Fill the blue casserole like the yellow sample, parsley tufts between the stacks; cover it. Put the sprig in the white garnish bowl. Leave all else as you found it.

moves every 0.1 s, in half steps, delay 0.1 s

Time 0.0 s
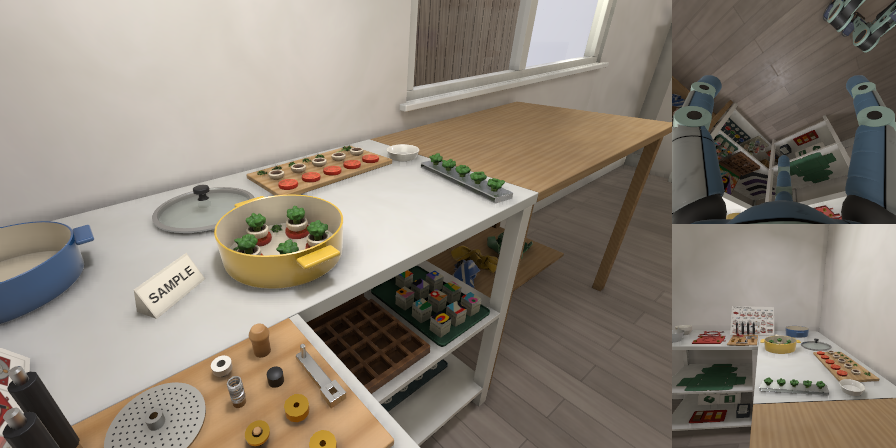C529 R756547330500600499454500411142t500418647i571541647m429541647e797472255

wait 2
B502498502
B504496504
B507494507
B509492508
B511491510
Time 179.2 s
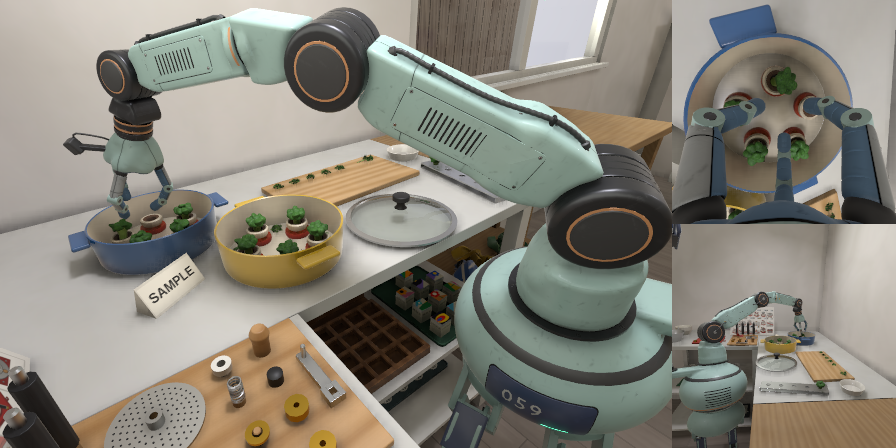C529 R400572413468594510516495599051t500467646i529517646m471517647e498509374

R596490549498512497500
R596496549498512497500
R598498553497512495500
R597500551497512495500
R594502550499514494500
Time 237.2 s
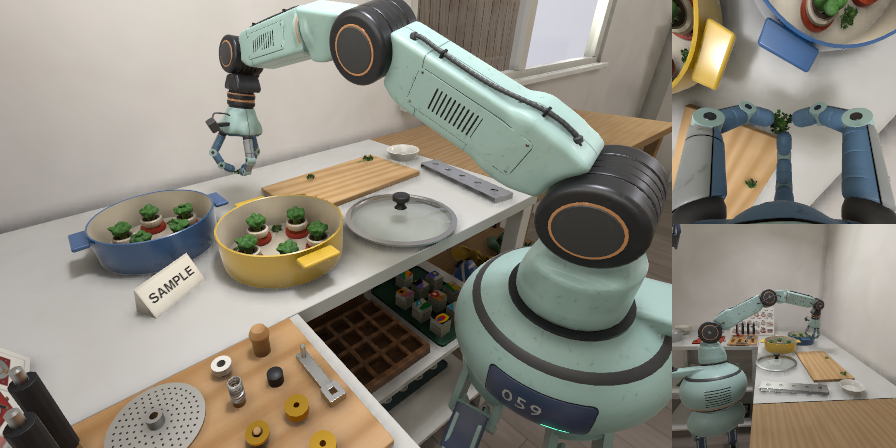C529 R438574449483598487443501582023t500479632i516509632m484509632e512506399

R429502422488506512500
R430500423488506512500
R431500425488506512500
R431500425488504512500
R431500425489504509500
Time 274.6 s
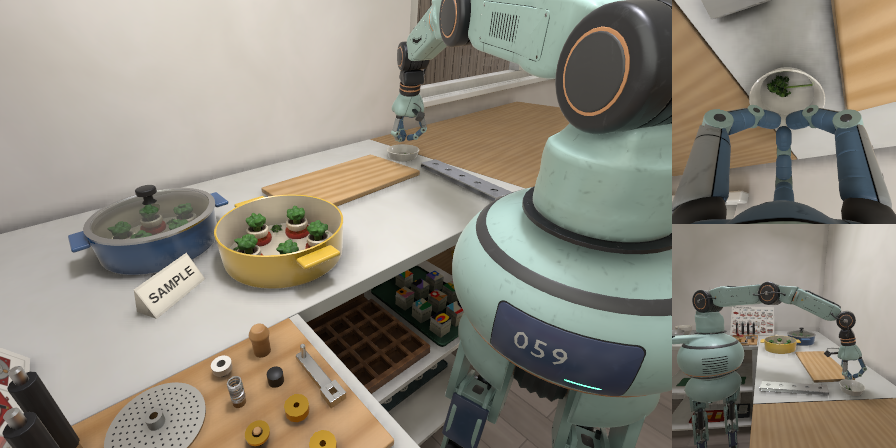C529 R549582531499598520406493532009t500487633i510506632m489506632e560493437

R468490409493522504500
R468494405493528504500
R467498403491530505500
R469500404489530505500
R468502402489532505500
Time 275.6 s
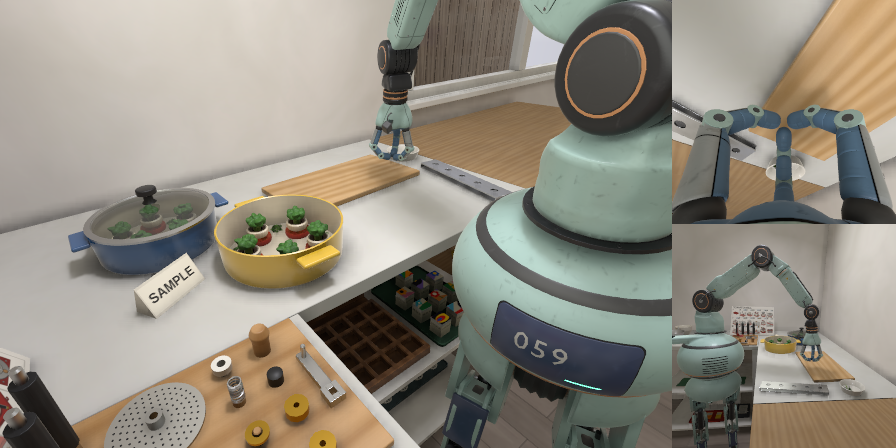C529 R533581481500600507437495577010t500487633i511506633m489506633e549457418

R470522413492524502500
R474532422494522501500
R481536446494516499500
R490536473496510500500
R496524490
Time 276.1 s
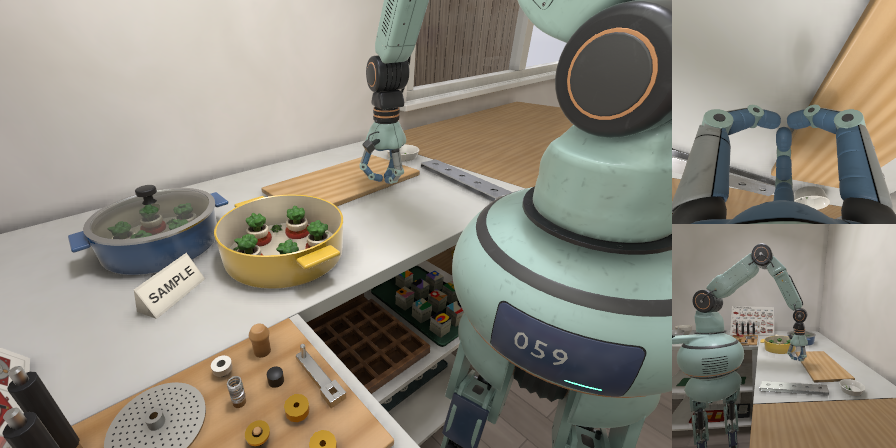C529 R526588461501600501454499589010t500487633i511506633m489506633e542454412

R499510498
hold
hold
hold
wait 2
R499518503500502500500
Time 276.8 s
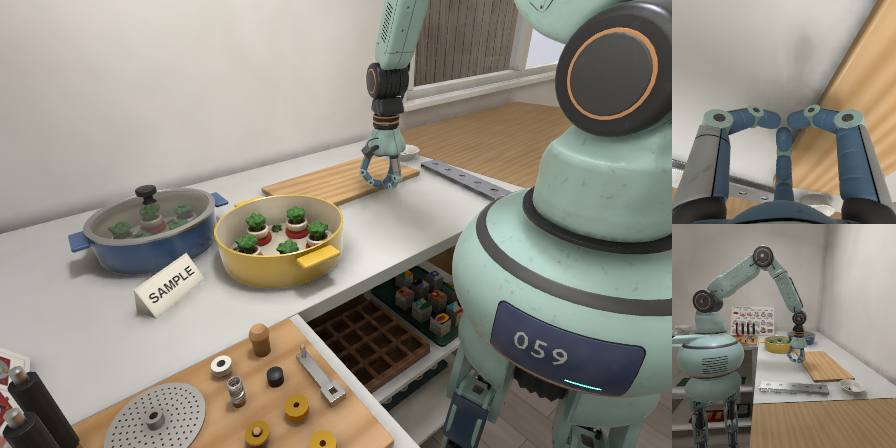C529 R526591460500600500455500589010t500487633i511506633m489506633e541456414

R499534503
R499534503
R498528501
R496516505500500500500
R493506511
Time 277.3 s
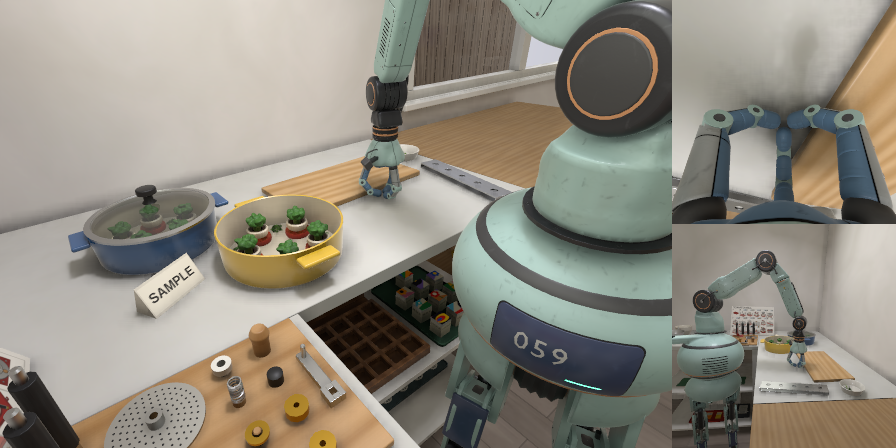C529 R526598461500600500455500589010t500487633i511506633m489506633e540461417

R486502520
R482500528
R475500536i501503501
R472500543
R469500549i501503501
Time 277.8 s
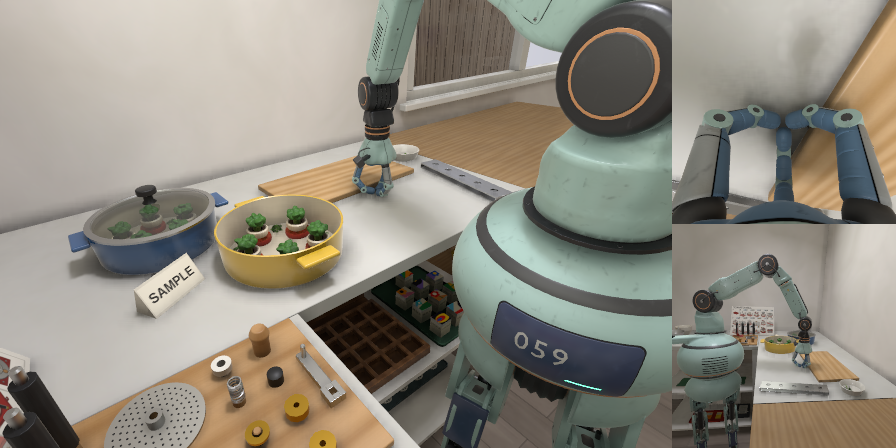C529 R521598468500600500455500589009t500487633i511505632m489506633e538465419

R469502549i501503501
R468502550
R466500549i501503501
R471500544
R476502538i501503501
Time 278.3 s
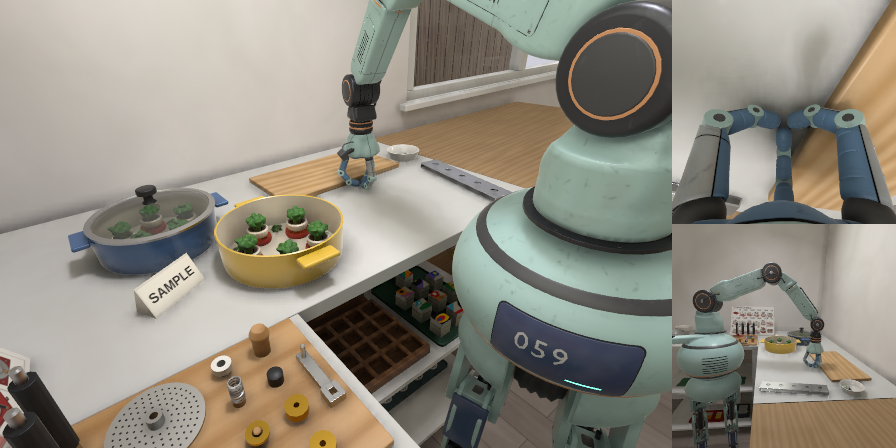C529 R512598481500600500455500589010t500487633i511506632m489506633e535474423

R481502530
R486500520
Ri500502501
R500502500
R504500495
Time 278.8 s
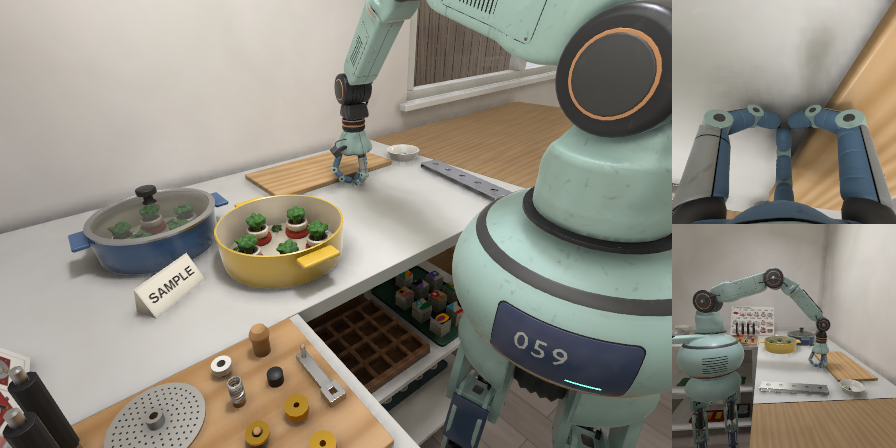C529 R508598486500600500455500589011t500487633i512508633m489506633e534480425

R506500491
R505500492i500498500
hold
Ri500498499
hold
hold
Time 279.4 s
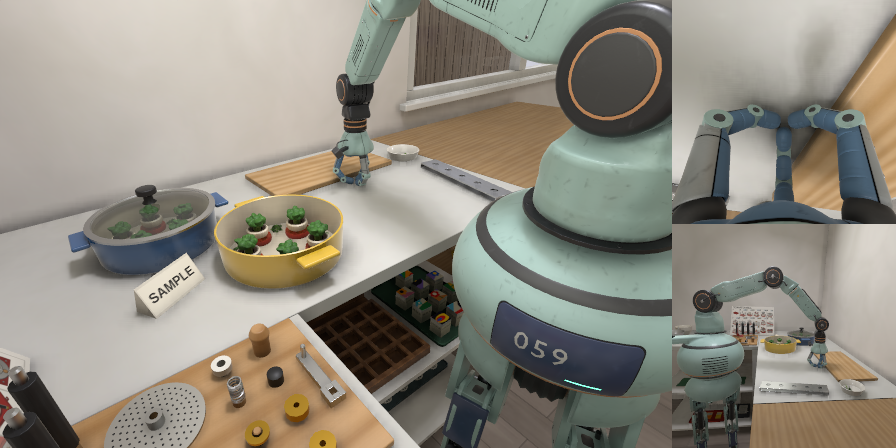C529 R509598485500600500455500589010t500487633i511507633m489506633e534479424

R502478499
R501454497
R501426497
R501408497t500494500i505503500m495503500
R505398492t500482500i516509500m484509500
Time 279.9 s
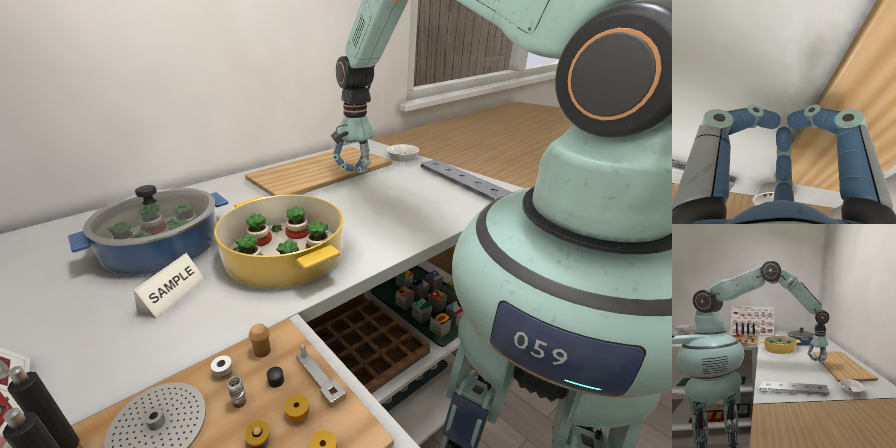C529 R510586485500600500455500589010t500487633i511507632m489506633e536472422

R507398484t500479506i525515513m475515513
R512400474t500478512
R518408461t500485511
R525434445
R529458436t500497502
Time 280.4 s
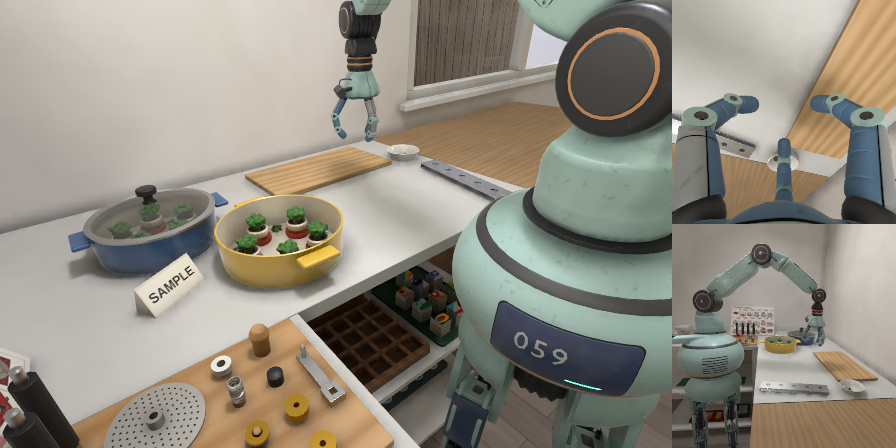C529 R513560477500600501455499589068t500459644i536521645m464521645e541453411

R526480447
R517496466
R507502484
hold
hold
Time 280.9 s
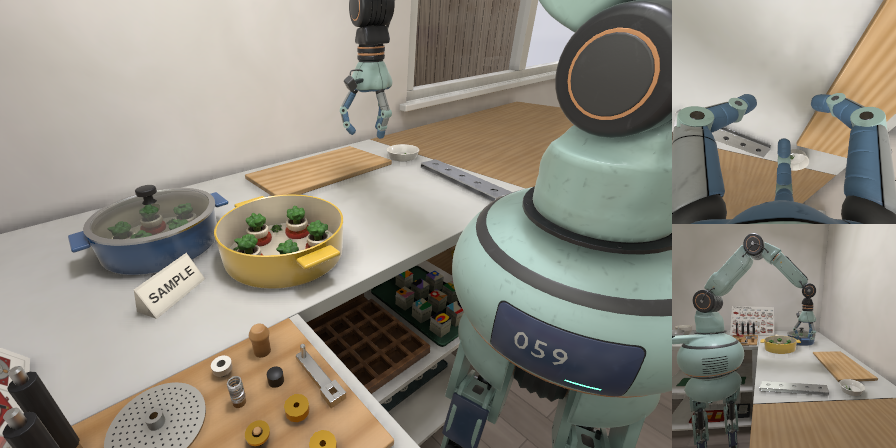C529 R518556467500600500455500589069t500457645i537522645m463521645e544442401

hold
hold
hold
hold
hold
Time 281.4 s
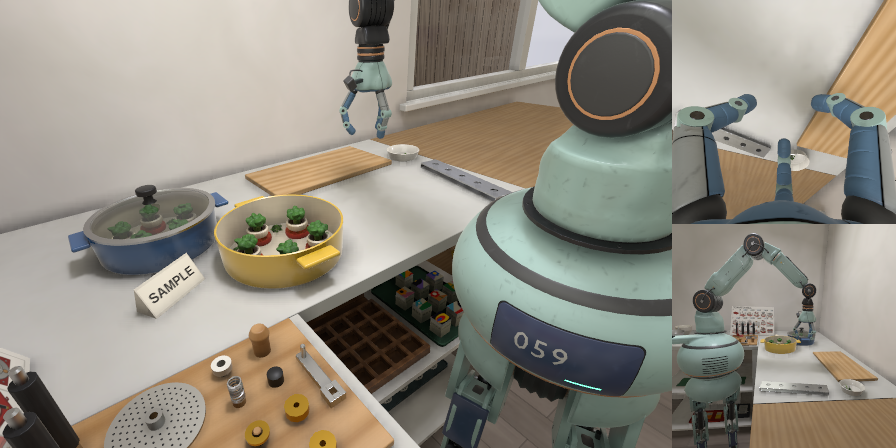C529 R518556467500600500455500589069t500457645i537522645m463521645e544442402

hold
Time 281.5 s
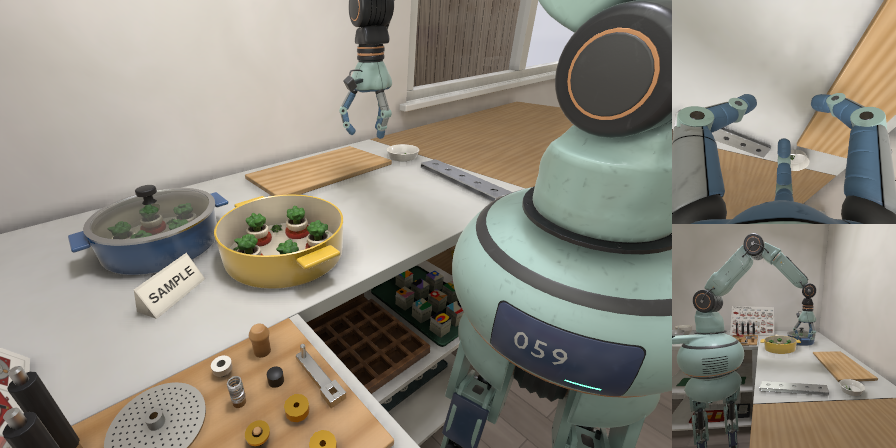C529 R518556467500600500455500589069t500457645i537522645m463521645e544442402

hold
hold
hold
hold
hold
hold
hold
hold
hold
hold
hold
hold
hold
hold
hold
R502500499
hold
R500500500
done
